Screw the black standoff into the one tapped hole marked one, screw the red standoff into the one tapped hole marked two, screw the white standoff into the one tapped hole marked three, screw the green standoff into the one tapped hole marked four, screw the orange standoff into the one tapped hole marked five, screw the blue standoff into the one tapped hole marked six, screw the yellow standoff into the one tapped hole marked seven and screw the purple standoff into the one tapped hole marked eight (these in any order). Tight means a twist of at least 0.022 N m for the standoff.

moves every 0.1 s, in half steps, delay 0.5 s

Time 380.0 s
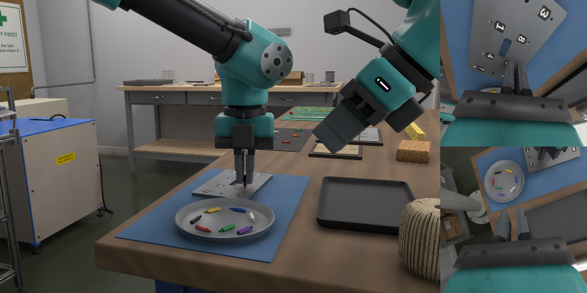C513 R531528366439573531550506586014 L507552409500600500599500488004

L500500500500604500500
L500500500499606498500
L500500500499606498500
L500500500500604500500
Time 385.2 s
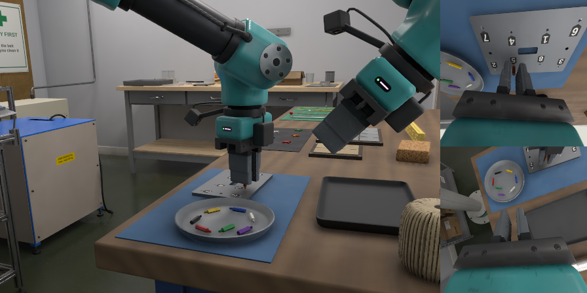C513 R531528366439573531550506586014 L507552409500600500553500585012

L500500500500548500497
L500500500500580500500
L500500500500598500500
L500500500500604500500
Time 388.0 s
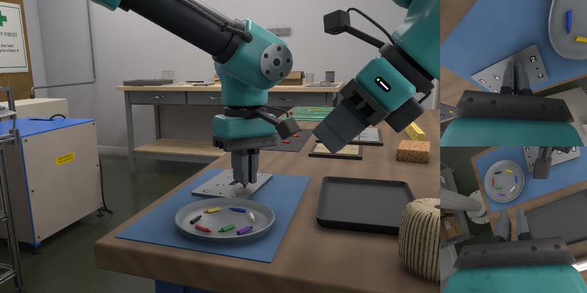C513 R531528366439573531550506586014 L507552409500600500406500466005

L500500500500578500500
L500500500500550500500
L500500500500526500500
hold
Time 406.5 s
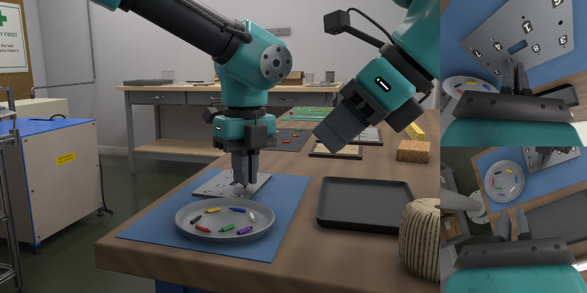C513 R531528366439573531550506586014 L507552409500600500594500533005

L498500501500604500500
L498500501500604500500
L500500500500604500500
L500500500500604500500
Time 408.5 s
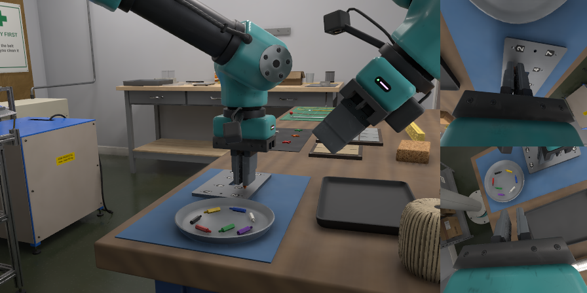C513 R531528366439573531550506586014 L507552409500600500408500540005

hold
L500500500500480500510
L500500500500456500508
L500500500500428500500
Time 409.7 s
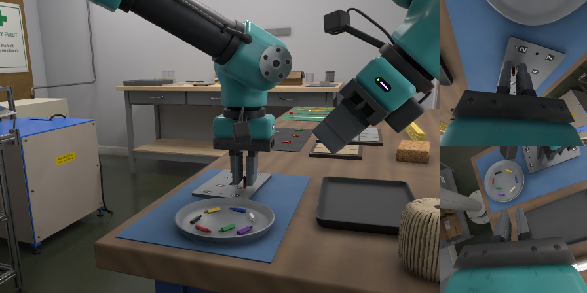C513 R531528366439573531550506586014 L507552409500600500401500517013

L500500500501396502500
L500500500500394500500
L500500500500394500500
L500500500500396500500
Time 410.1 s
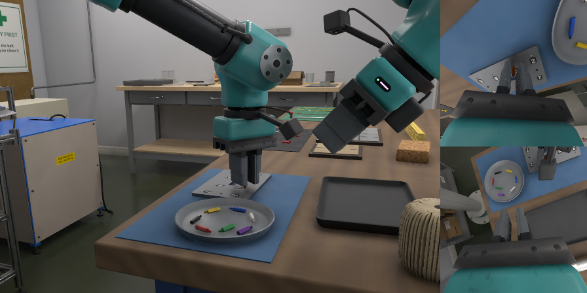C513 R531528366439573531550506586014 L507552409500600500419500441013

L500500500500394500500
L500500500501396502500
L500500500501394502500
L500500500500396500500
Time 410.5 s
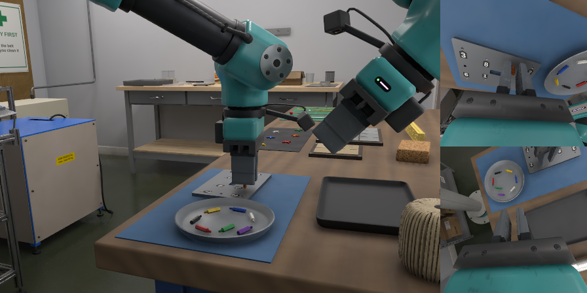C513 R531528366439573531550506586014 L507552409500600500485500401013

L500500500500396500500
L500500500500396500500
L500500500503394501500
L500500500501394502500
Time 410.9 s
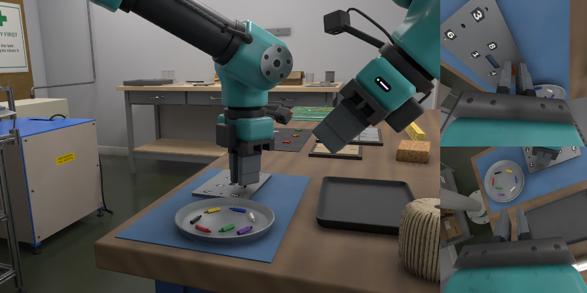C513 R531528366439573531550506586014 L507552409500600500561500421013

L500500500500394500500
L501500502500396500500
L500500500500396500500
L500500500500396500500
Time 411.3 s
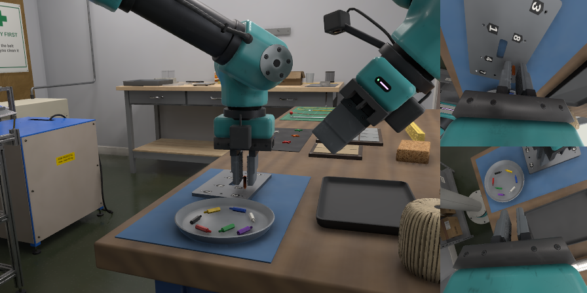C513 R531528366439573531550506586014 L507552409500600500599500487013

L500500500502396499500
L500500500501396502500
L500500500501412502500
L500500500500438500496
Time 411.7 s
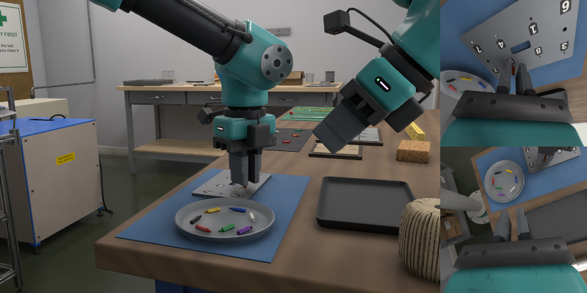C513 R531528366439573531550506586014 L507552409500600499578500563013

L500500500500478500500
L500500500500520500500
L500500500500560500497
L500500500500588500500
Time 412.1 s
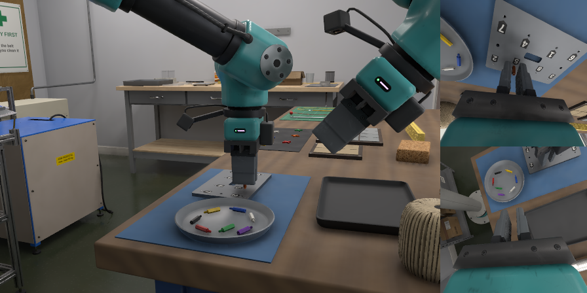C513 R531528366439573531550506586014 L507552409500600500512500599013

L500500500499602498500
L500500500499602498500
L500500500500602500500
L500500500500604500500
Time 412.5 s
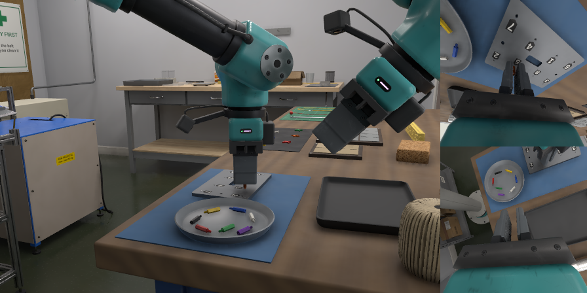C513 R531528366439573531550506586014 L507552409500600500507500600006

L500500500500604500500
L500500500500606500500
L500500500498606501500
L500500500498604501500
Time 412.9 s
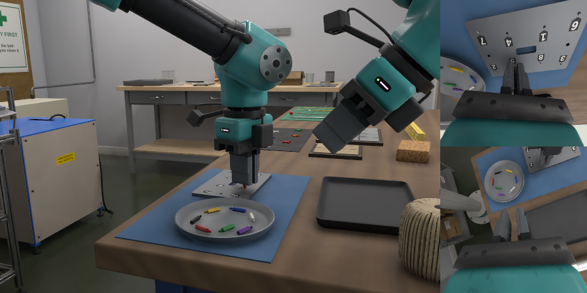C513 R531528366439573531550506586014 L507552409500600500567500574005

L500500500499602498500
L500500500499604498500
L500500500500604500500
L500500500500604500500
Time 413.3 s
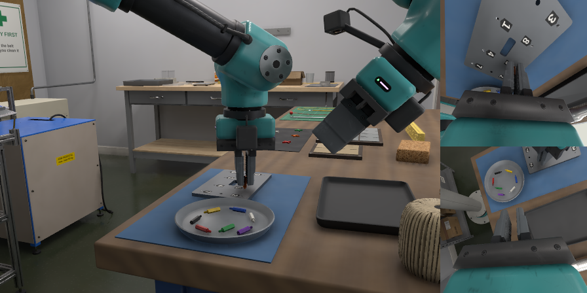C513 R531528366439573531550506586014 L507552409500600500600500493005

L500500500500606500500
L500500500500606500500
L500500500500606500500
L500500500500604500500
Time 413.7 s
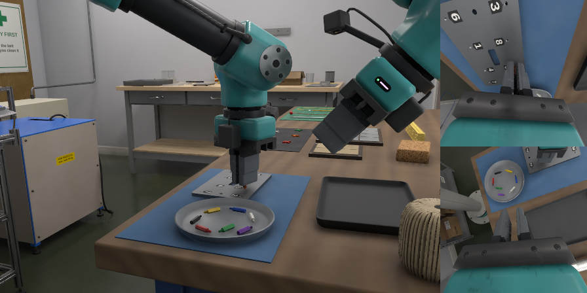C513 R531528366439573531550506586014 L507552409500600500565500424005

L500500500500606500500
L500500500500606500500
L500500500500606500500
L500500500500606500500
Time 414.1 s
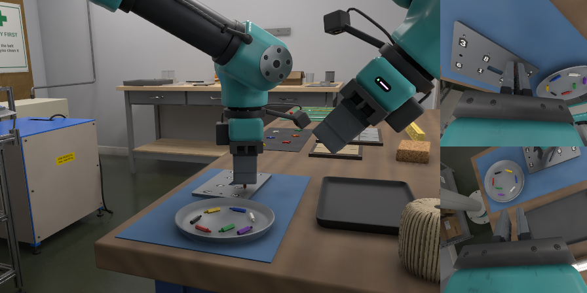C513 R531528366439573531550506586014 L507552409500600500501500400005

L500500500500604500500
L500500500500604500500
L500500500498606501500
L500500500497606499500
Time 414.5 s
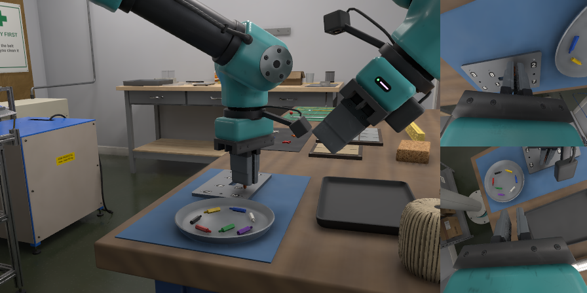C513 R531528366439573531550506586014 L507552409500600500423500436005

L500500500499606498500
L500500500500594500500
L500500500500570500500
L500500500499544498500
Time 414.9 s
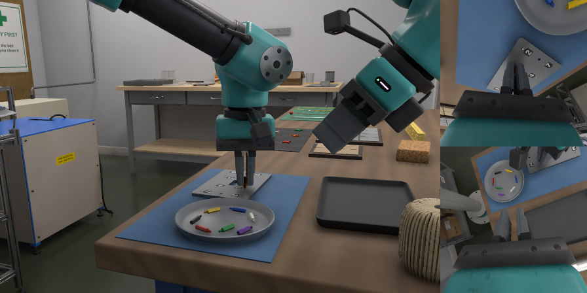C513 R531528366439573531550506586014 L507552409500600500401500511005

L500500500500520500500
hold
hold
L500500500500480500510
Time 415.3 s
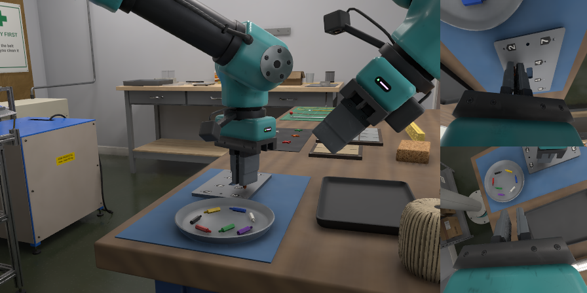C513 R531528366439573531550506586014 L507552409499600500433500574005

L500500500500456500507
L500500500500430500500
L500500500500408500500
L500500500500396500500
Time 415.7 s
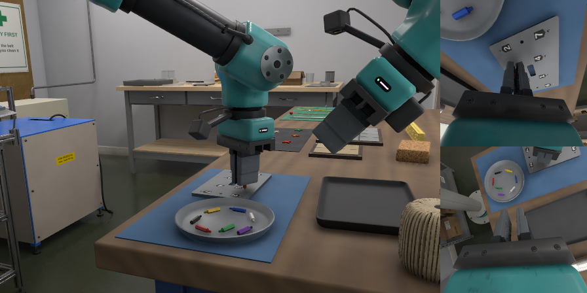C513 R531528366439573531550506586014 L507552409500600500444500583005

L500500500500396500500
L500500500501396502500
L500500500501396502500
L500500500502394499500
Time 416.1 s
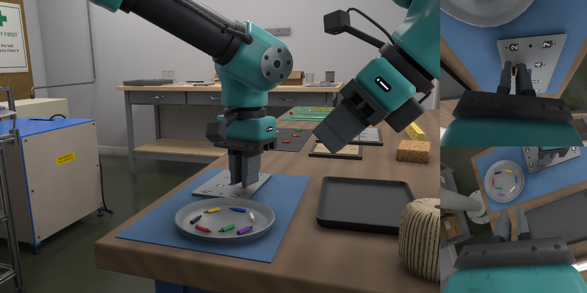C513 R531528366439573531550506586014 L507552409500600500416500554012

L500500500502394499500
L500500500500396500500
L500500500498394501500
L500500500499394503500
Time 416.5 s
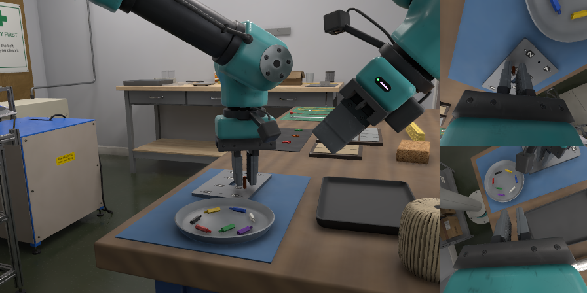C513 R531528366439573531550506586014 L507552409500600499402500478012

L500500500501396502500
L500500500502394499500
L500500500500394500500
L500500500500396500500
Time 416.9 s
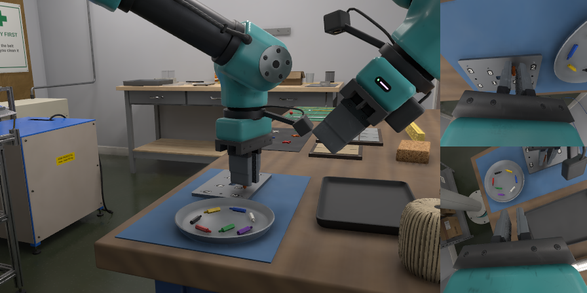C513 R531528366439573531550506586014 L507552409501600500439500421012

L500500500500396500500
L500498500500396500500
L500500500501396502500
L500500500501396502500
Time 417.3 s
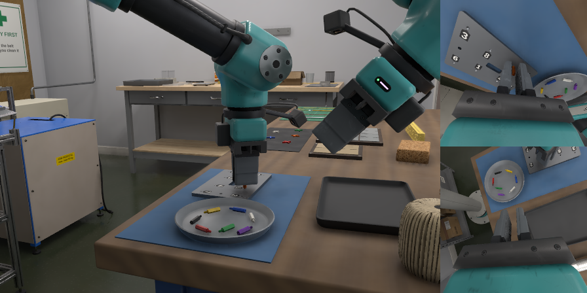C513 R531528366439573531550506586014 L507552409500600500516500401012

L500500500500396500500
L500500500500394500500
L500500500500394500500
L500500500500394500500
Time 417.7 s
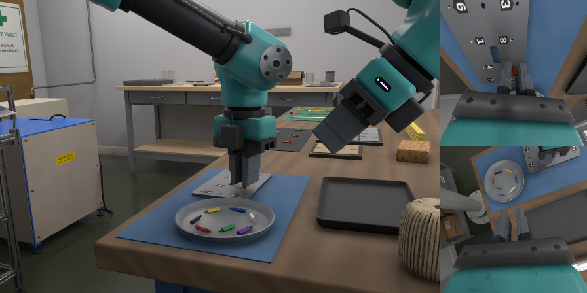C513 R531528366439573531550506586014 L507552409500600500581500442012

L500500500502394499500
L500500500503396501500
L500500500500394500500
L500500500500396500500
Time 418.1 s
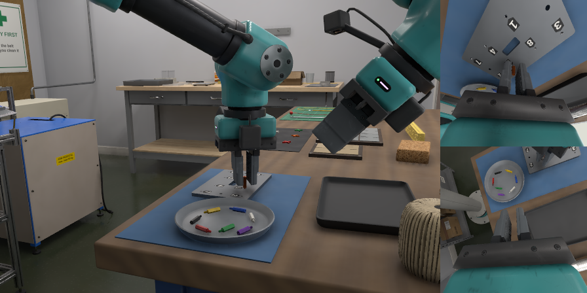C513 R531528366439573531550506586014 L507552409500600500596500526012

L500500500500412500500
L500500500500438500496
L500500500500478500500
L500500500500520500497
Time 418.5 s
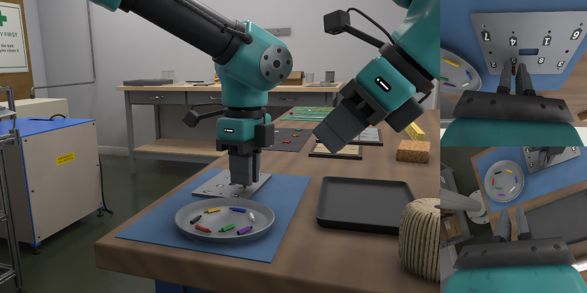C513 R531528366439573531550506586014 L507552409500600500556500583012

L500500500500560500500
L500500500500588500500
L500500500500600500500
L500500500500604500500
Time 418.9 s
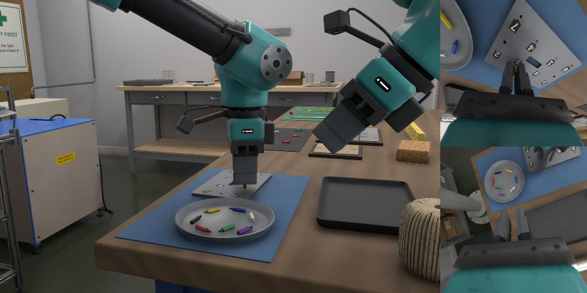C513 R531528366439573531550506586014 L507552409500600500495500600008

L500500500500606500500
L500500500500604500500
L500500500498606501500
L500500500498604501500
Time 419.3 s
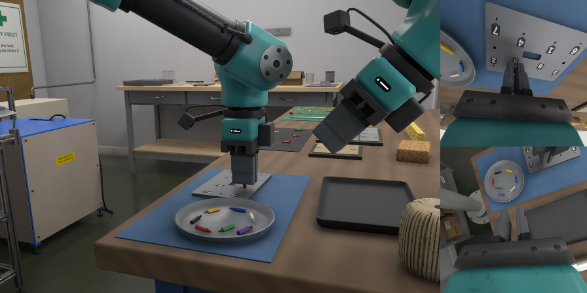C513 R531528366439573531550506586014 L507552409500600500542500591005

L500500500499604498500
L500500500499604498500
L500500500500604500500
L500500500500606500500
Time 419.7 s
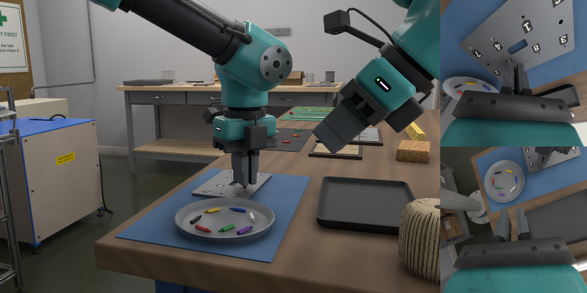C513 R531528366439573531550506586014 L507552409500600500591500542005

L500500500500606500500
L500500500500606500500
L500500500500606500500
L500500500500606500500
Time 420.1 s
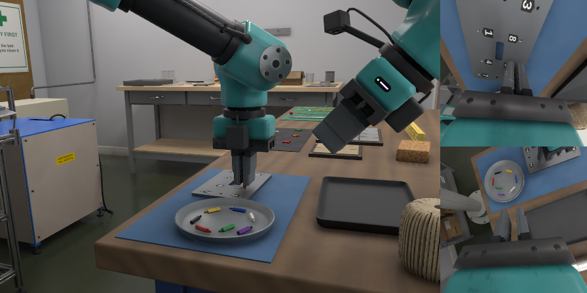C513 R531528366439573531550506586014 L507552409500600500594500465005

L500500500500604500500
L500500500500606500500
L500500500498606501500
L500500500498604501500
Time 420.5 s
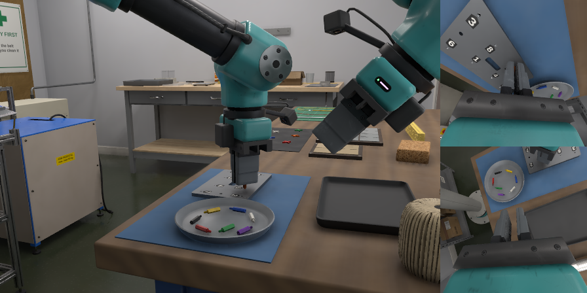C513 R531528366439573531550506586014 L507552409500600500541500409005

L500500500500606500500
L500500500499606498500
L500500500499606498500
L500500500500606500500
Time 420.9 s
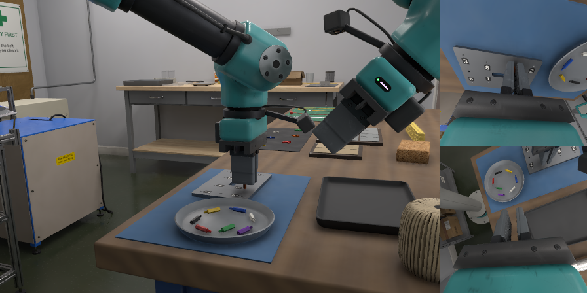C513 R531528366439573531550506586014 L507552409500600500462500408005

L500500500500606500500
L500500500500604500500
L500500500499604498500
L500500500499592498500
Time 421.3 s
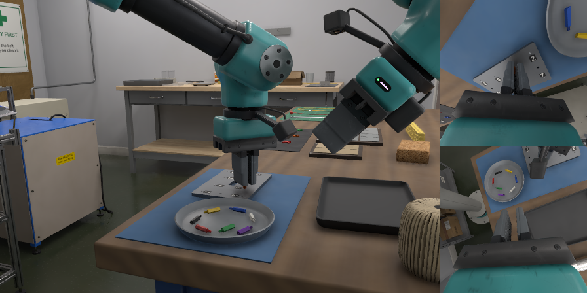C513 R531528366439573531550506586014 L507552409500600500408500462005

L500500500500570500500
L500500500500544500500
L500500500500520500500
hold
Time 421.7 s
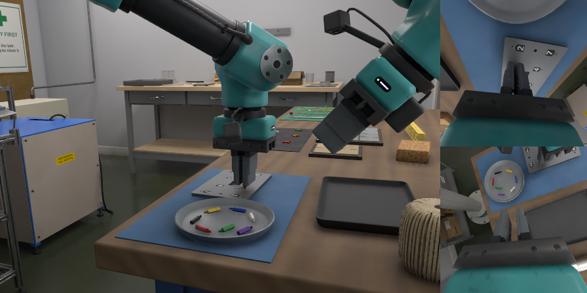C513 R531528366439573531550506586014 L507552409500600500413500549005

hold
L500500500500480500510
L500500500500456500508
L500500500500428500500
